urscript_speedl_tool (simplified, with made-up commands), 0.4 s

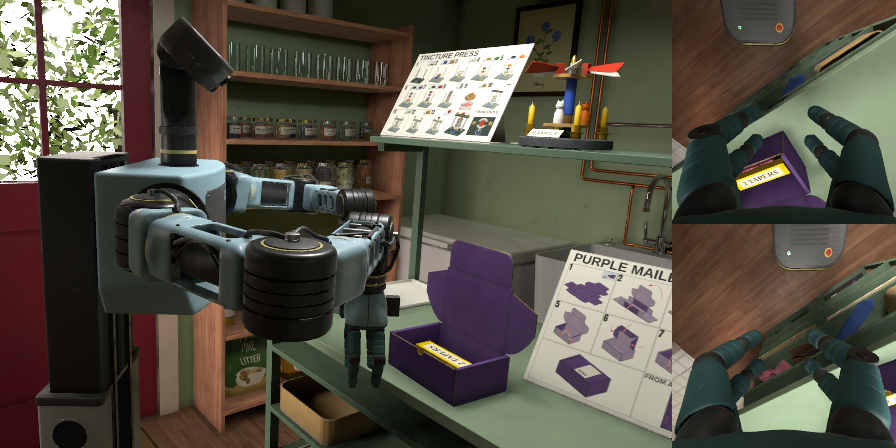R 59 387 815, 0 100 0, -5 0 100, 45, tips 18 -31 132, 19 31 131, -19 31 131, -19 -31 131. L 49 387 1118, 0 100 0, -5 0 100, 48, tips 19 32 131, 19 -32 131, -19 -32 131, -19 32 131. Base. Camera 518, 1 18 98, 100 -4 0

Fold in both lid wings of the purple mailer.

right: speedl(in_tool([0.000, 0.000, 0.000, 0.00, 0.00, 0.00]), a=5)
right: rq_move(152)
right: set_thumb([0.000, 0.000, 0.000])
right: set_index([0.000, 0.000, 0.000])
right: set_middle([0.000, 0.000, 0.000])
right: set_ring([0.000, 0.000, 0.000])
left: speedl(in_tool([0.000, 0.000, 0.000, 0.00, 0.00, 0.00]), a=5)
left: rq_move(144)
left: set_thumb([0.000, 0.000, 0.000])
left: set_index([0.000, 0.000, 0.000])
left: set_middle([0.000, 0.000, 0.000])
left: set_ring([0.000, 0.000, 0.000])
set_base([0.126, -0.178, 0.583])
